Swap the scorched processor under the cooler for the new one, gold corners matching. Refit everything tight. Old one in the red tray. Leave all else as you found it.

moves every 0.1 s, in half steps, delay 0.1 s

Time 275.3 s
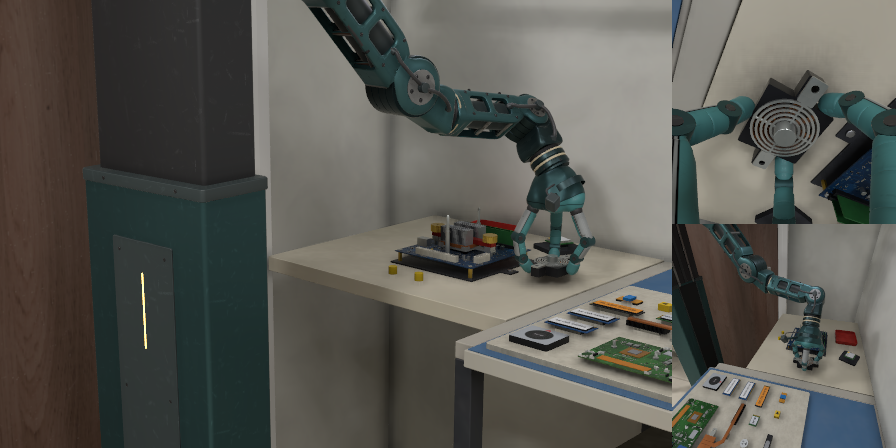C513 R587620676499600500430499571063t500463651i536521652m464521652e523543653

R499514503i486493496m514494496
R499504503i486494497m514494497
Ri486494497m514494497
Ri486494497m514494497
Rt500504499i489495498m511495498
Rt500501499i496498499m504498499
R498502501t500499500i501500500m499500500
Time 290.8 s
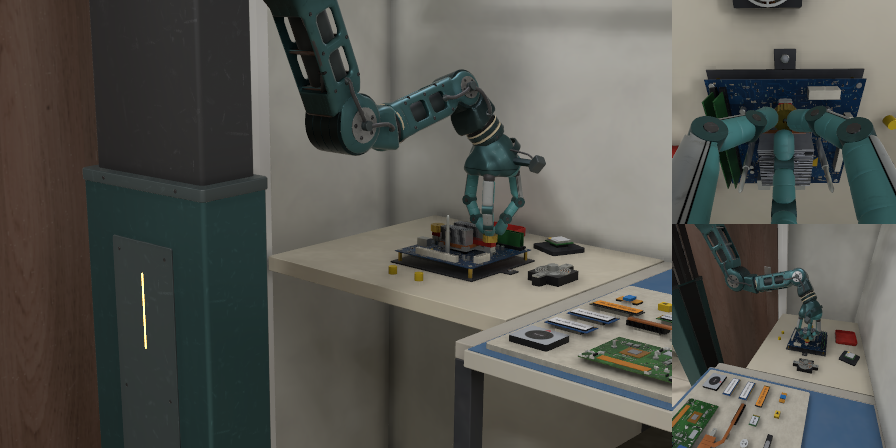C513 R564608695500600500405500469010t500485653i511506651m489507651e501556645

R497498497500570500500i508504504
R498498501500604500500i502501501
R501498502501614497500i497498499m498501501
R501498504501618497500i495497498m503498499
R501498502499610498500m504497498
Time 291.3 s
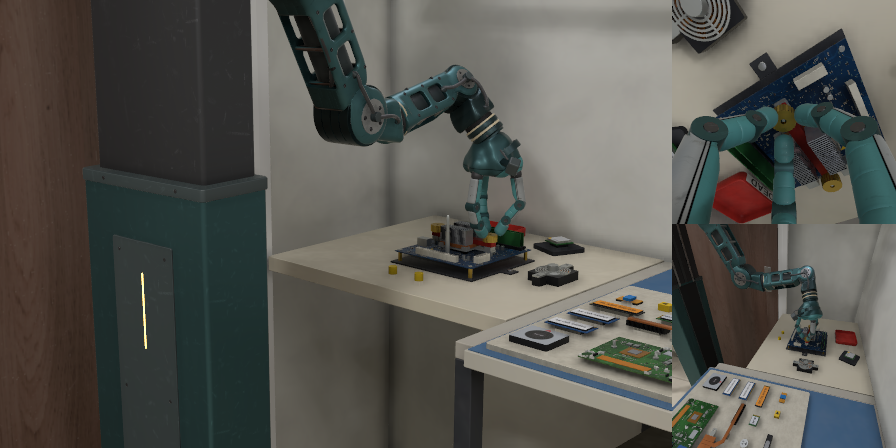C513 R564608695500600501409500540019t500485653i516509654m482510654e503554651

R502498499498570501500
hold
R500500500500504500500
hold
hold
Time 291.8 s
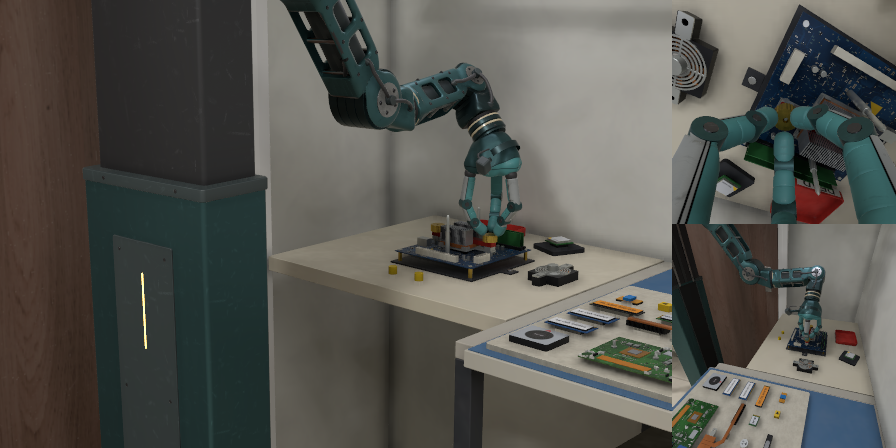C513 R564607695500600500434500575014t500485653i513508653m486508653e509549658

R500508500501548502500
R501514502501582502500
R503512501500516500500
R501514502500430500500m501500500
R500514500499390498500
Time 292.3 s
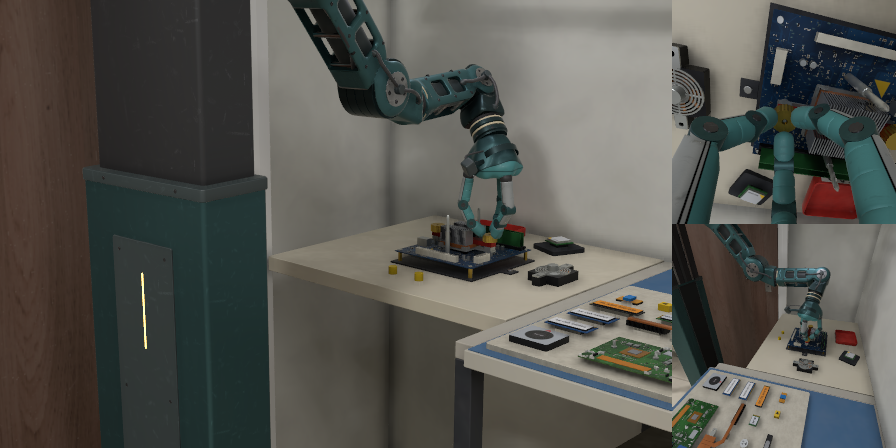C513 R564609695500600501448499586015t500484653i514508652m486508652e513545661

R499514498499380498500
R499514498499378498500t500501499
R501514497499380498500
R501510497499384498500
R501508497499394498500
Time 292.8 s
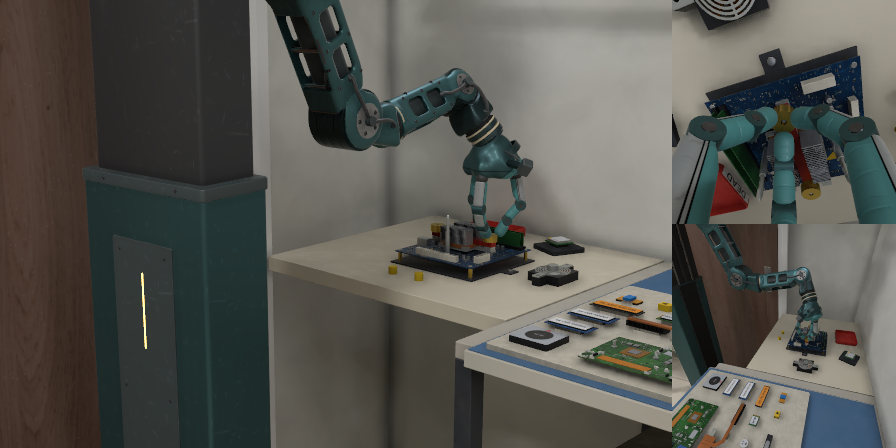C513 R564609695500600500400500494015t500484652i513508652m486508652e502555648

R502502499499462498500
R501496497500546500500
R500494500500596500500m502499500
R501494502501612497500
R501496502501618497500
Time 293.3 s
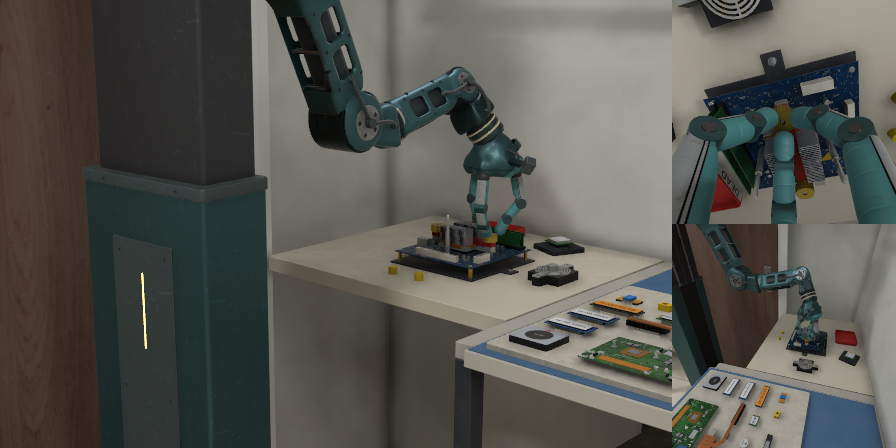C513 R564608695499600500400499500014t500485652i513508653m487508653e501555647

R501498502500618500500m500500499
R503504501500618500500m499500500
R503510501500618500500
R502512499498556501500
R501514502498462501500
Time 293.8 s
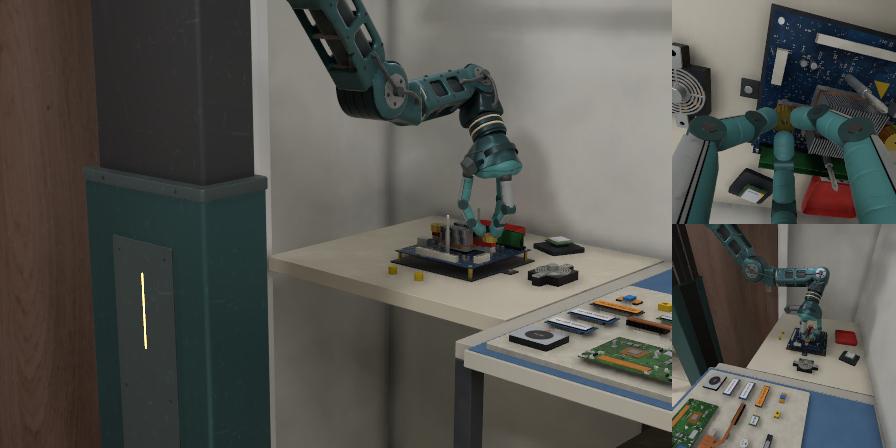C513 R564608695501600501460500592014t500485652i514508653m487508652e512546661

R499516503500400500500
R499514498500382500500
R501514497500378500500t500500501
R501514497500378500500
R501512497499382498500
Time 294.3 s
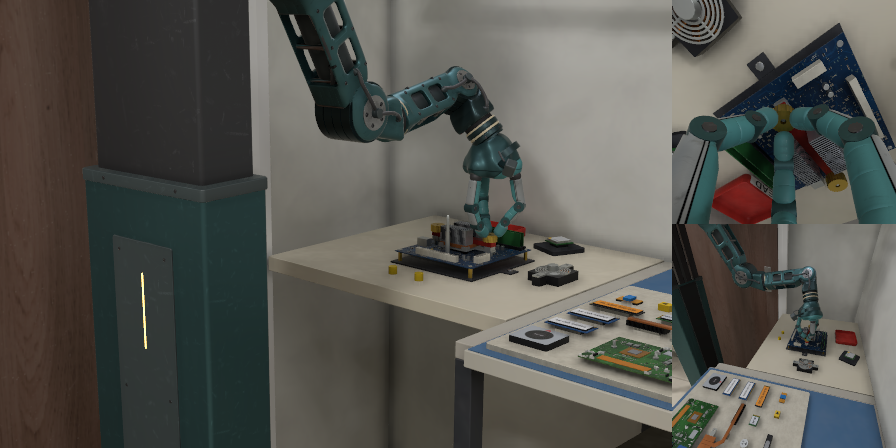C513 R564609695499600500403499524014t500485652i513507652m486508653e504553652

R501510497501386497500
R502504499501430497500
R502498499501514497500t500499500i501500501m501499500
R500494500500580500500
R500494500500608500500t500499500
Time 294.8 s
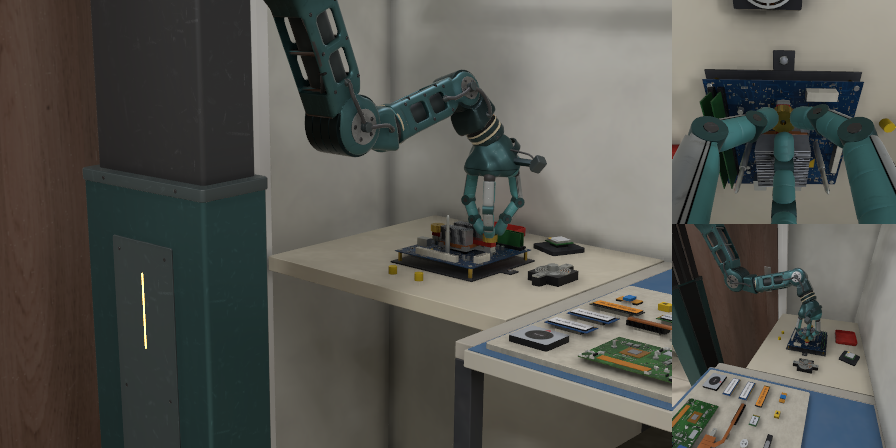C513 R564608695499600500402499482015t500485653i513508653m486508653e500557644

R501496502501616497500
R501498504501618497500
R501502502500618500500
R503508501501618502500
R502510499500588500500
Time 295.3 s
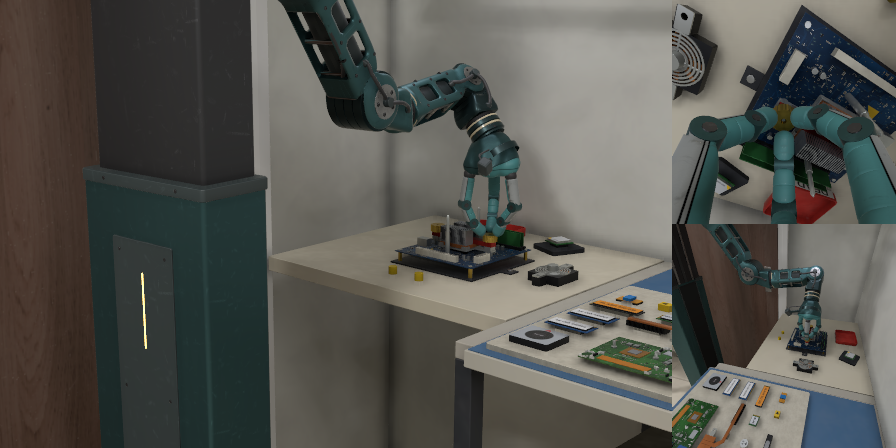C513 R564608695500600501438500579014t500484653i514508653m487508653e508549657

R501512497498500501500
R500514500500420500500i499499499m499500500
R497514499500386500500
R497514499500380500500t500501500
R499514498498378501500i498499500
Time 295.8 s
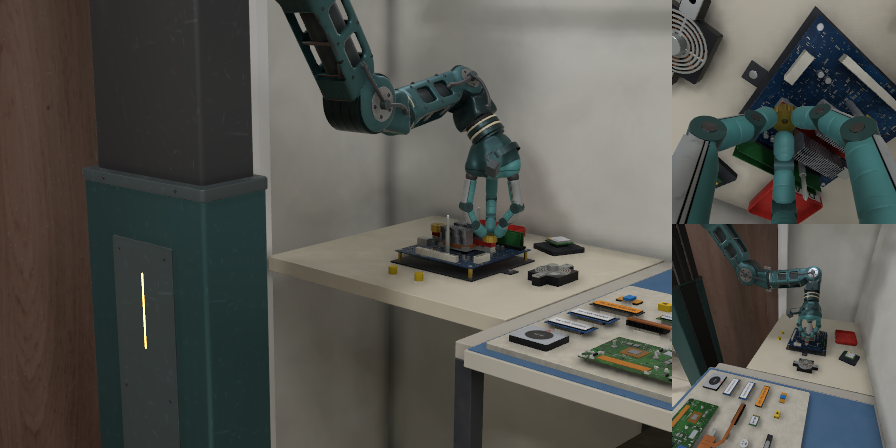C513 R564609695500600501415499553015t500484653i514508652m487507652e507550656

R499512496499378498500
R499510496499384498500m499501501
R501508497499404498500i498499500
R501502497501480497500i498499500
R501494497502560499500m499500501
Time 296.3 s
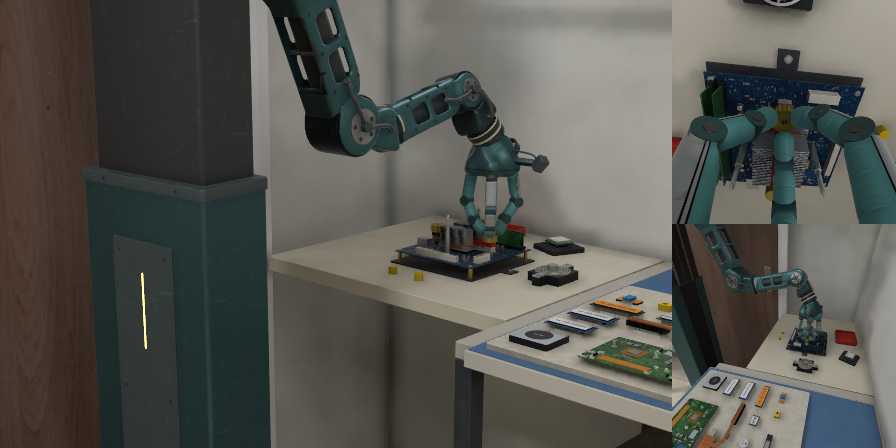C513 R564608695500600500407500464015t500485653i514508652m486508652e500557644

R500494500500600500500m500500501
R501496502499612498500
R499498503501618497500i501500500m501499500
R501498502502620499500
R501504502500618500500
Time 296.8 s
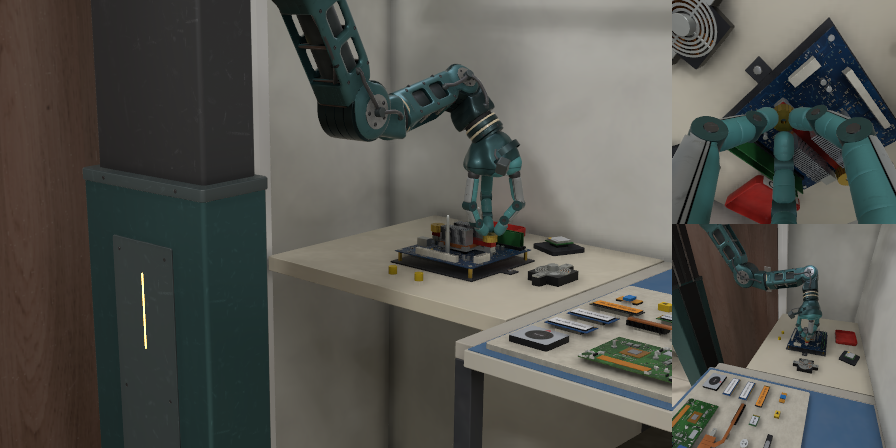C513 R564608695500600501412500547013t500485653i512507652m486508653e505552653

R503510501498610501500
R502512499498538501500
R500514500500446500500
R499516498500394500500
R499514498500380500500
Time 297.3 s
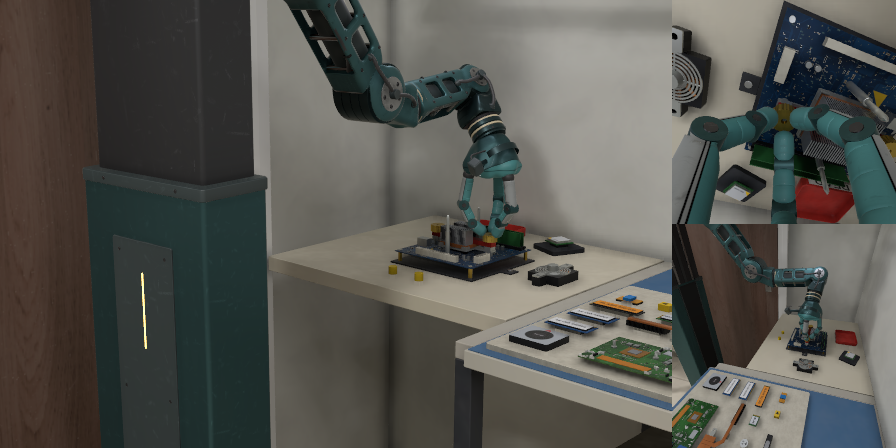C513 R564608695500600501436500577013t500485653i513507651m487508653e511547660

R501514497500378500500i500500502
R501514497500378500500m500500499
R501512497499382498500i501500502
R501510497501388497500
R502504499501446497500t500499500m501499500
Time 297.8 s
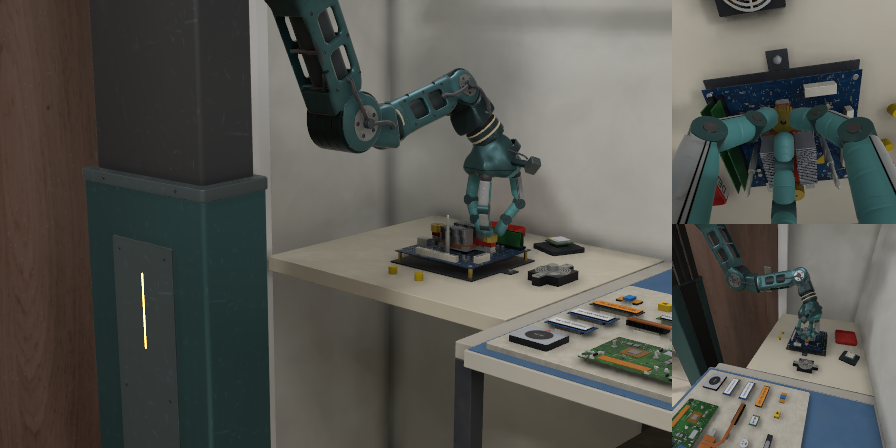C513 R564608695499600499402499478013t500485653i512507652m486508652e501556646

R502498499501532497500i502501502
R500494500502588499500
R501494502501610497500i500500499
R501496502499618498500t500501500
R501498502500618500500
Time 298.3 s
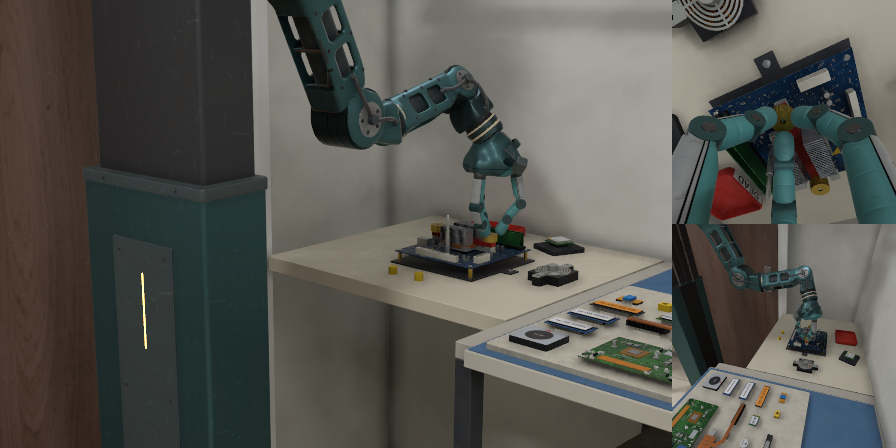C513 R564608695500600500404500528015t500484653i514508653m487508652e502555649

R501502502500618500500
R503508501500618500500
R503512501500574500500
R500512500500480500500
R500514500500408500500i499499500
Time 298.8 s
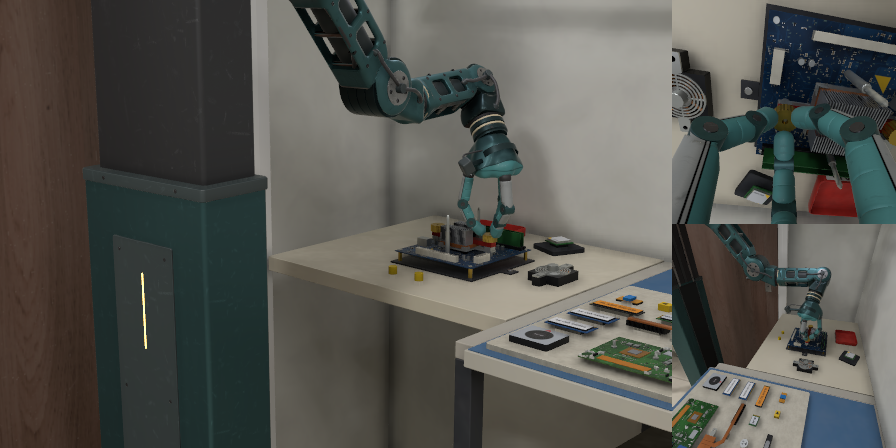C513 R564608695500600501458499591014t500485653i514508652m487507652e513544662

R499514498500384500500i499499501
R499514498499380498500
R499514498499378498500
R499514498499380498500
R499512498499384498500
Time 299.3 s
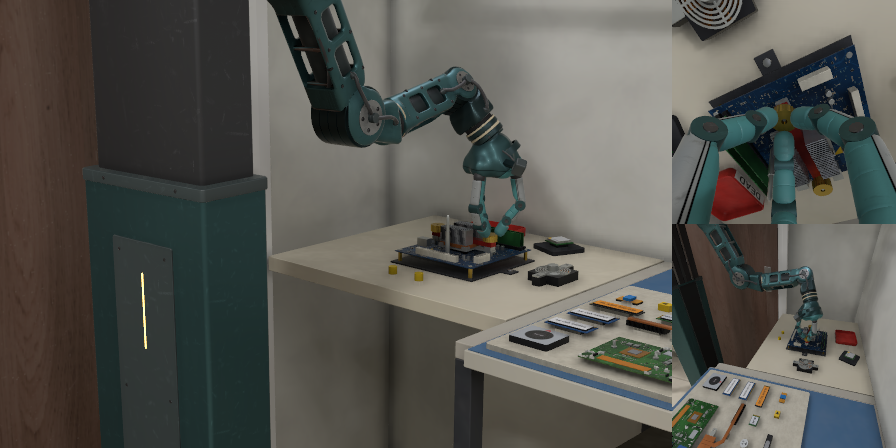C513 R564608695499600500400499507014t500485653i514508652m487508652e503554650

R501506497501416497500
R501500497501498497500
R501496497500570500500
R500494500500604500500t500500499
R501496502501616497500
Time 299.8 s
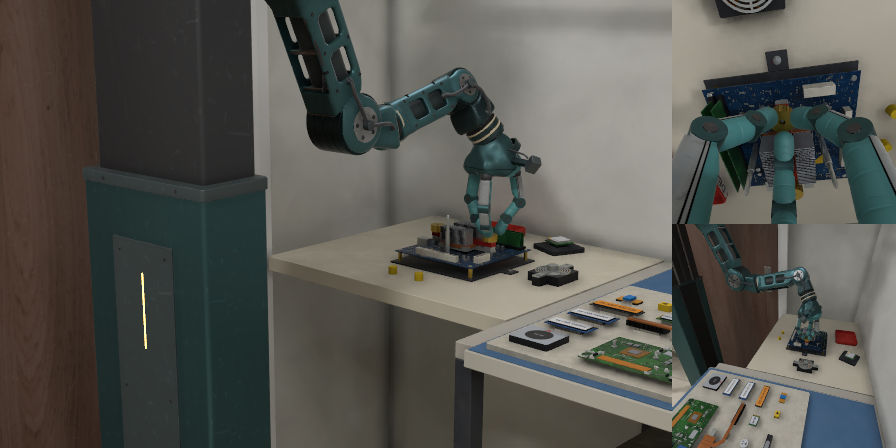C513 R564608695499600500400499498014t500485653i513508653m487508652e501556646

R501498504501618497500
R503498501500610500500t500500501
R503498501498570501500
hold
R500500500500502500500
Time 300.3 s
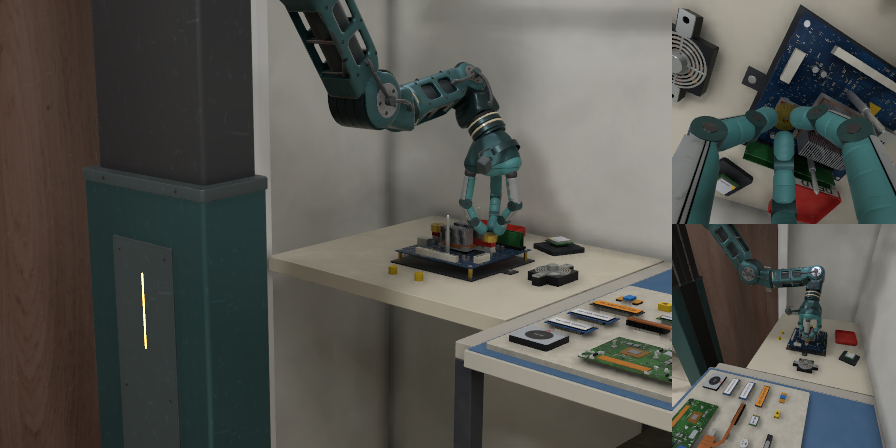C513 R564607695500600500433500574014t500485653i513508653m487508652e509549658

hold
R497502499500508500500
R498508501500548500500
R501512502500576500500
R502514499500516500500
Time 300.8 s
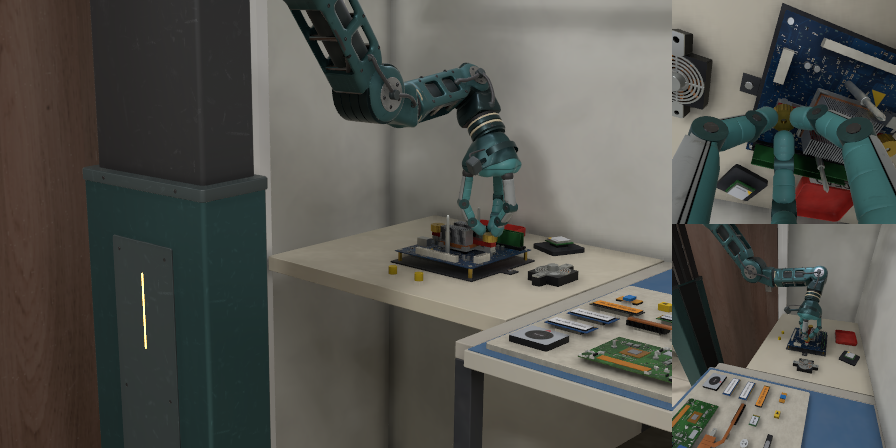C513 R564608695501600501452500588012t500485653i513508653m488507651e511547660

R501516497501432502500m497501502
R499516498498390501500
R499516496497380499500m496503503
R499516496497378499500t500500499i499500500m495503503
R501516496498380501500
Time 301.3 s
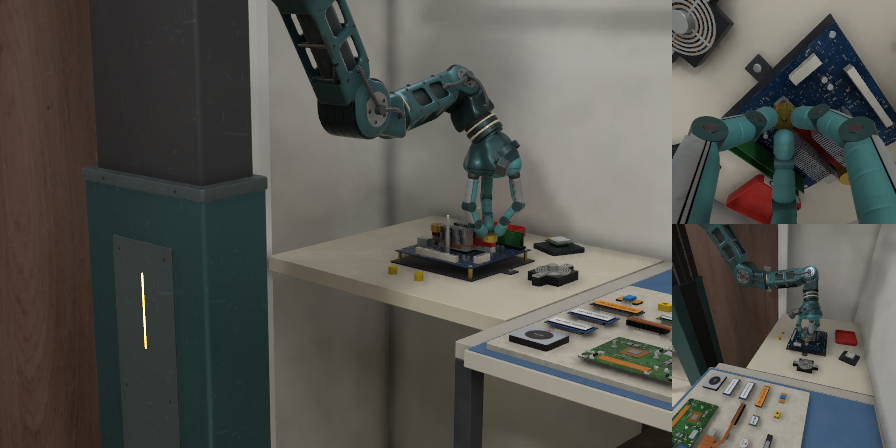C513 R564608695500600501407500537012t500485653i514508653m489506651e505552654

R501514496497384499500m494503504
R501512496499394498500m494504504
R501506497499462498500m493504504
R501498497499548498500
R499498498500596500500
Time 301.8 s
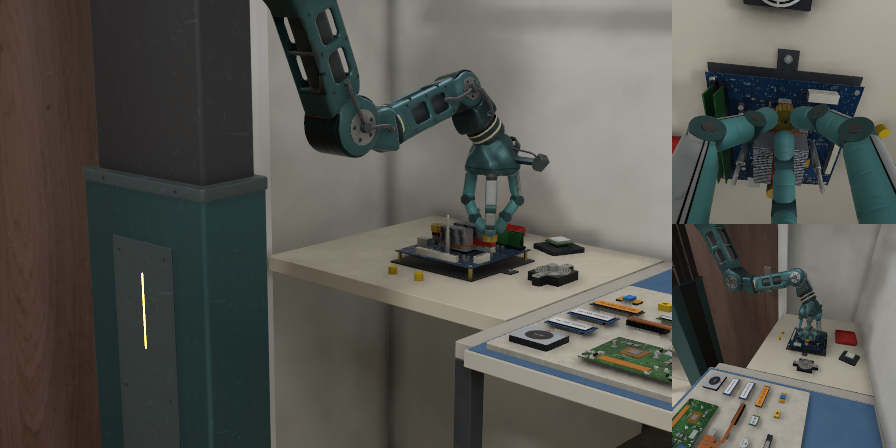C513 R564608695500600500404500472013t500485652i513508653m488507652e500557644

R501498502500612500500
R501498504500618500500m502499499
R501498502499618498500m504498498
R501502502500618500500
R503508501500616500500
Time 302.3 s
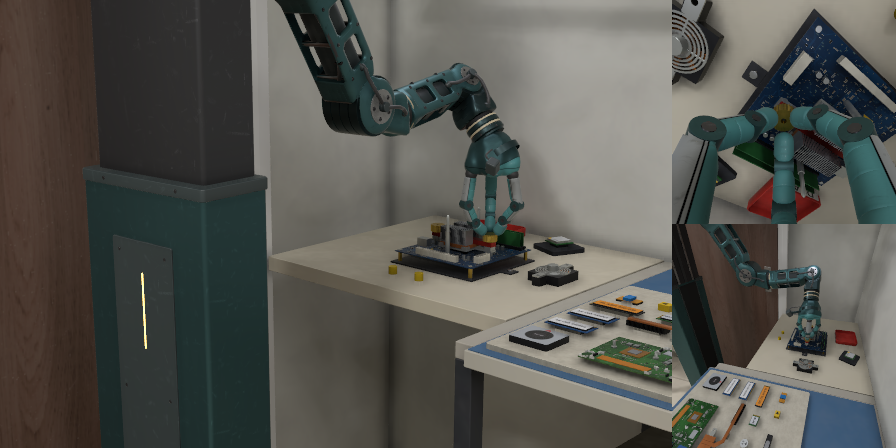C513 R564608695500600501429499570015t500485652i513508653m485508653e506551655

R502512499498556501500
R502512499498462501500t500500501
R500514500500400500500
R499514498500382500500
R501514497500378500500
